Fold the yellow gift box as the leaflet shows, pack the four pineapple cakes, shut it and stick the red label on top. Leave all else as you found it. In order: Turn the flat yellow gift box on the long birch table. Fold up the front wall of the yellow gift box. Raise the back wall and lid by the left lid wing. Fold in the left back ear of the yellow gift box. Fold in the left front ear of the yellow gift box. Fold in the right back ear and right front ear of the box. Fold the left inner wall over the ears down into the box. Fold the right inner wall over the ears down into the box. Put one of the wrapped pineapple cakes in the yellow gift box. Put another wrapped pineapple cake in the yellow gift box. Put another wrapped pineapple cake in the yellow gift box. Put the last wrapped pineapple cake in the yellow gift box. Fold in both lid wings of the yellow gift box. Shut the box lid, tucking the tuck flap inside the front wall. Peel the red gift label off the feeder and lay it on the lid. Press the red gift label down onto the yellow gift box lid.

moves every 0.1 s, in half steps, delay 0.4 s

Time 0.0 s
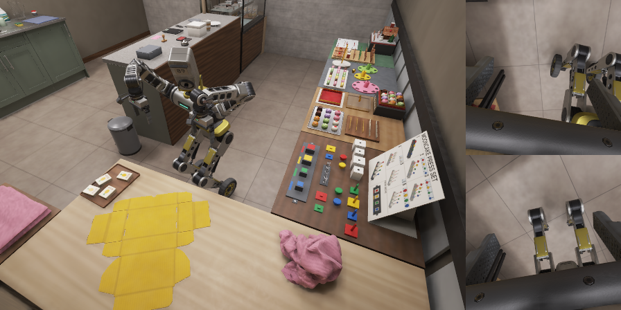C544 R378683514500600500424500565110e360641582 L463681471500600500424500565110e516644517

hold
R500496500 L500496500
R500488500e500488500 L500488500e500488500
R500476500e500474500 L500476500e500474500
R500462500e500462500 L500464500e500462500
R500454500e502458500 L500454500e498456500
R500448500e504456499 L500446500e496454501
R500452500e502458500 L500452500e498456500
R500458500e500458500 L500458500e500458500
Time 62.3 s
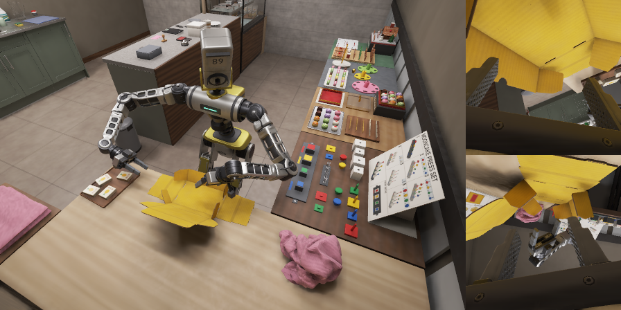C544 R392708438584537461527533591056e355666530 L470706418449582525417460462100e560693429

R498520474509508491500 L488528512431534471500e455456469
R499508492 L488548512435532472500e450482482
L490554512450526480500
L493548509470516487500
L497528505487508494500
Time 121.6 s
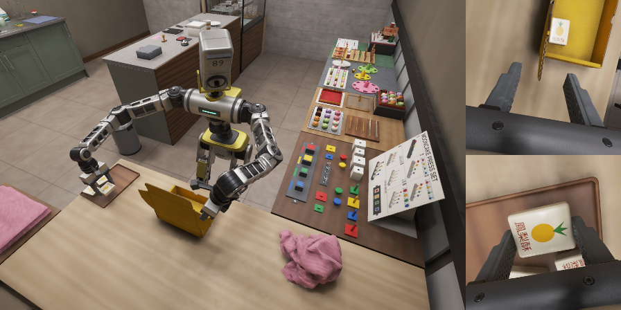C544 R349721425518598490453500412064e357668500 L476676363461591517541501591050e534655409

R599484488500586498500e505492481
R599484488500586498500
R599484488500584498500
R605486487502584498500
R613486482500578498500
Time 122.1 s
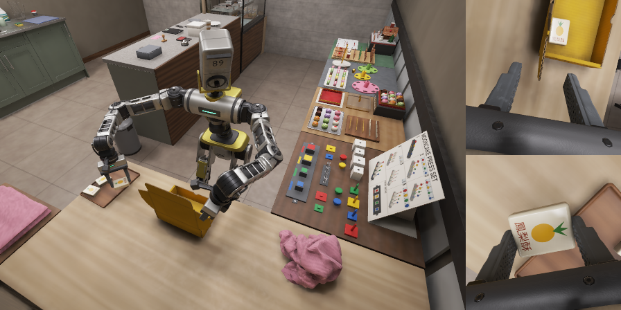C544 R372710423507598481408499460063e355665505 L476676363461591517541501591050e534655409

R622490475500558500500e554494406
R628496467500534500500
R632500463500516498500
R633504461
R633506459
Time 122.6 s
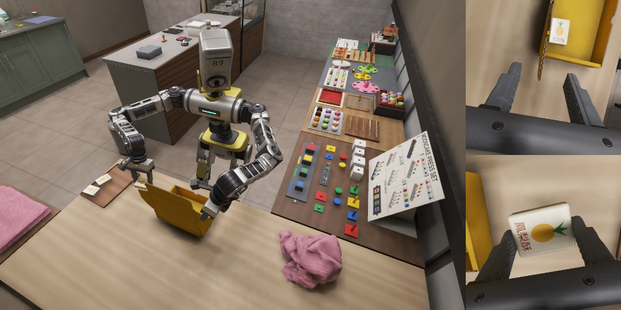C544 R401706419493598480405500531063e361664490 L476676363461591517541501591050e534655409

R633504459500500500500e606496426
R633504459e613490435
R630504461e617492447
R604502469e598492464
R572500479
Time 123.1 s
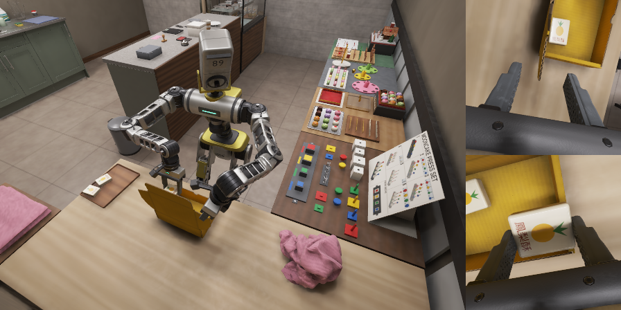C544 R436707409491598481409500542063e382664465 L476676363461591517541501591050e534655409

R534500486
hold
hold
hold
hold
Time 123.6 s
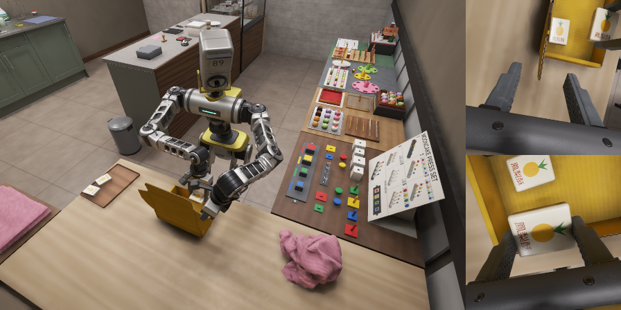C544 R462708401491598482409499542063e409662453 L476676363461591517541501591050e534655409

R497522496500500500497
R497548492
R494574489
R494586487
R496576490
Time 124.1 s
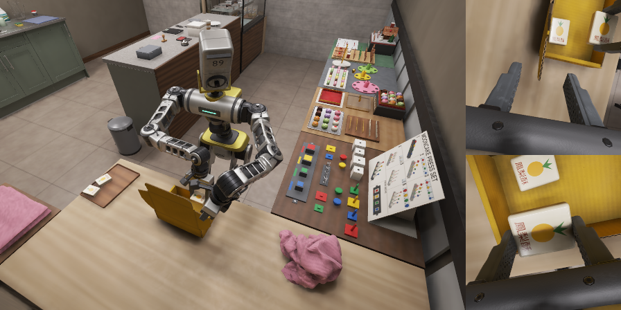C544 R463708400491598481409500541063e410662453 L476676363461591517541501591050e534655409

R499554494
R500530498
R500516500500500500515
R500506500
hold
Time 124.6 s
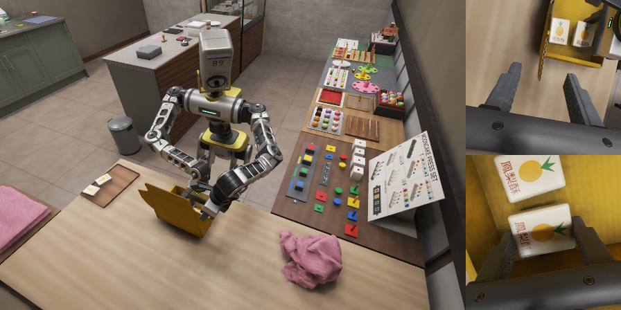C544 R462726398491598482409500541063e412671454 L476676363461591517541501591050e534655409

hold
R500494500
R501468504e493480497
R501438508e491464493
R492406515e479452495
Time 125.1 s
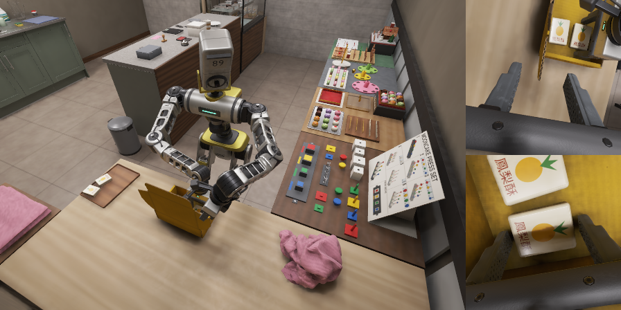C544 R462730397491598481409500541078e412674455 L476676363461591517541501591050e534655409

R475392522e462448502
R434416531
R396456537
R373484540
R369496541
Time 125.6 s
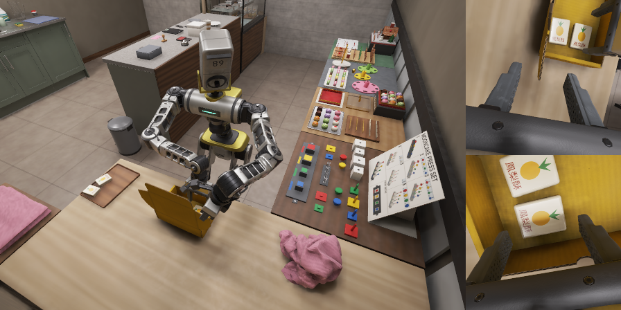C544 R461715400491598481409500541078e410667454 L476676363461591517541501591050e534655409

R369500543e398502569
R371502541e401498580
R370502539e412496585
R370502539500500500503
R370504535
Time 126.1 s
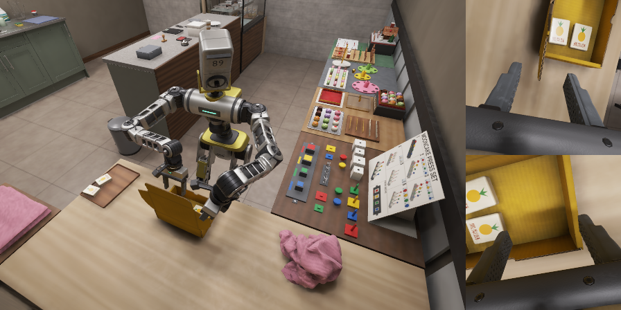C544 R432706410491598481409500541078e385663464 L476676363461591517541501591050e534655409

R369508529502498500500
R368512525502496502500
R366514521500494502500
R367516519500494500500
R367516519500496500500e481496558
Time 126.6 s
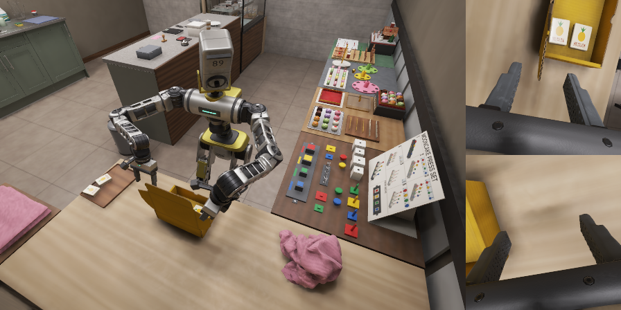C544 R401706419492598480409501541081e362663487 L476676363461591517541501591050e534655409

R367514519500496502500e485490549
R367514519500494502500
R367516519500494500500
R371516518500494500500
R397512514
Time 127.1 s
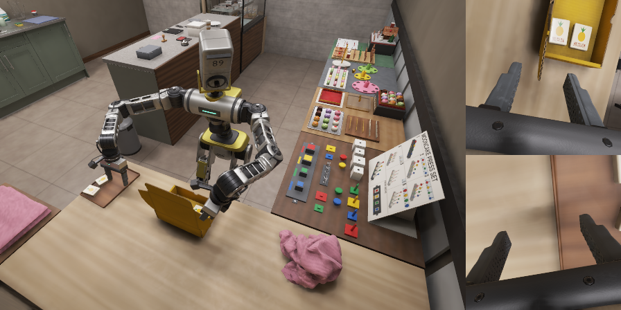C544 R362710426493598481407500537081e354664506 L476676363461591517541501591050e534655409

R431506509500496502500
R466502503
hold
R500500498
hold
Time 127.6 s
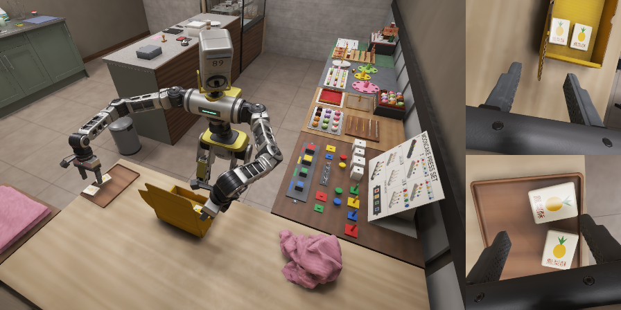C544 R331714430494598481406501533081e353664511 L476676363461591517541501591050e534655409

R500502498
R499516494498502500500
R496532488
R494550487500504500500
R494560485
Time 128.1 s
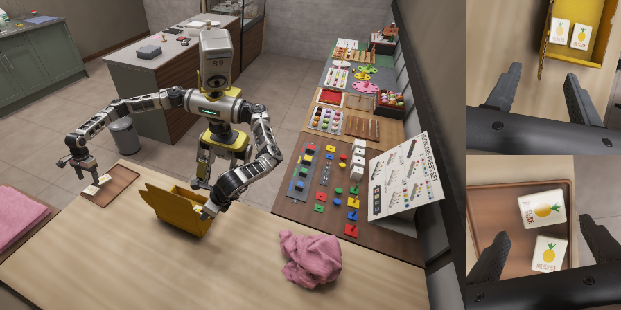C544 R328714430493598481405500532081e353664510 L476676363461591517541501591050e534655409

R496554490
R499538496500500500497
R500518500
R500504500500500500497
R500500500
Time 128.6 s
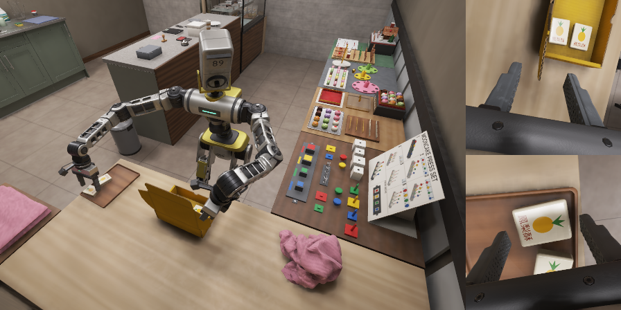C544 R327725427493598480406500534081e354667507 L476676363461591517541501591050e534655409

R500500500500500500497
hold
R500500500500500500497
hold
R500500500500500500497
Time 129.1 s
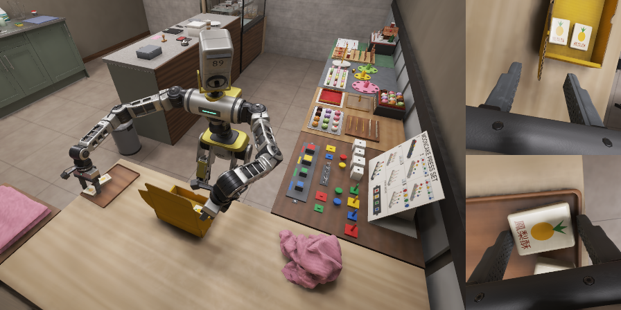C544 R327729427493598480406500534072e355669506 L476676363461591517541501591050e534655409

hold
R500500500500500500497
hold
R502494500500500500497
R505470503
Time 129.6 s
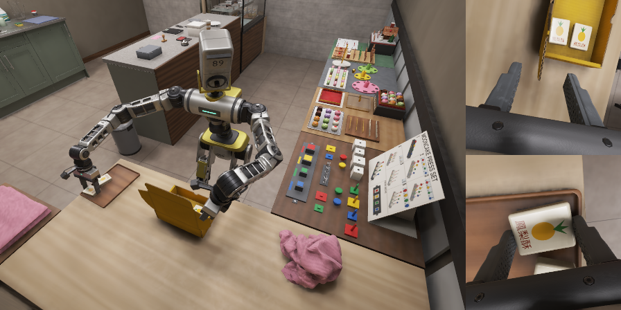C544 R327729427493598480406500534066e355669506 L476676363461591517541501591050e534655409

R511440504500500500497e492470513
R543424503500502500500
R581424497500502500497
R608446491500504500500
R623470486500504500500
R633486485502504500500
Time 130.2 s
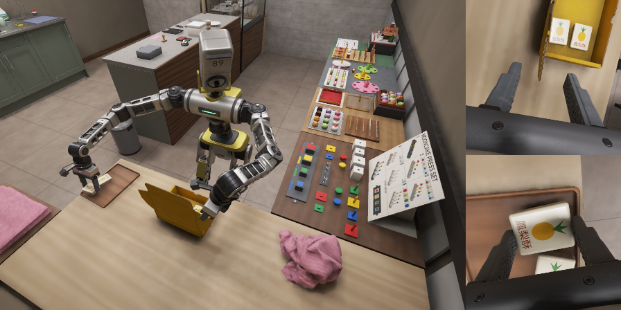C544 R328723428493598480406500534064e354667507 L476676363461591517541501591050e534655409

R635488485502504500500
R633486483500504498497e513496455
R633486483500504498500e518494447
R633486483500504498500
R632488479500504500500
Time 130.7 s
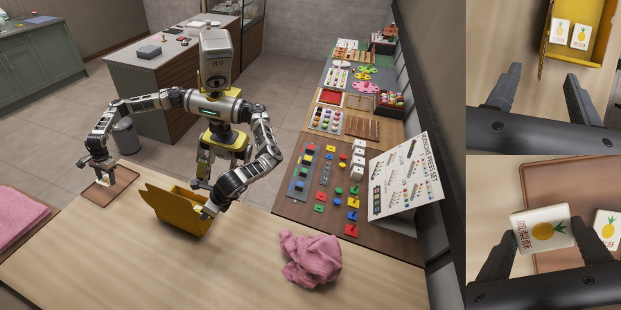C544 R356710425492598481407499537063e354663507 L476676363461591517541501591050e534655409

R629490469500504500500
R625496456
R618500441e568496408
R615504431e583496408
R612506428e592496415
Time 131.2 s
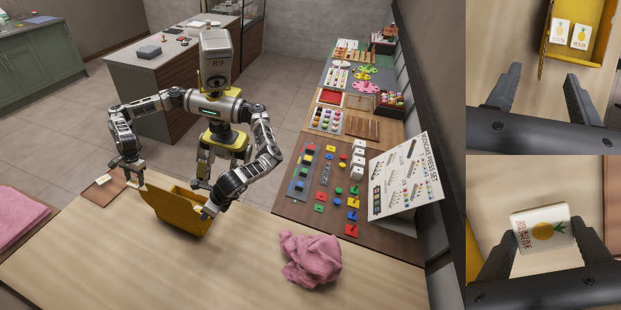C544 R391707421491598481409499540063e359663492 L476676363461591517541501591050e534655409

R608506428e599498423
R586504442e584496444
R559502460e561496464
R527502479e528498485
hold
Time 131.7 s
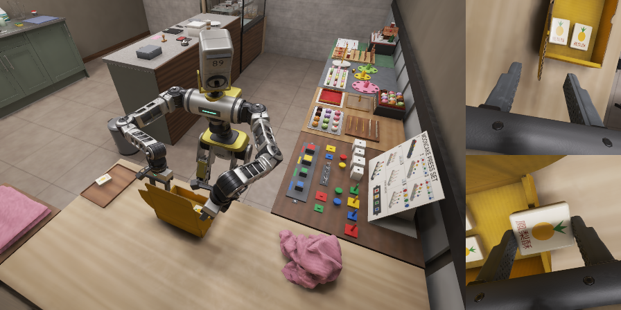C544 R423707405491598482409499541063e379663468 L476676363461591517541501591050e534655409

R500500498
hold
R500500500
R500504500500500500497
R497522496
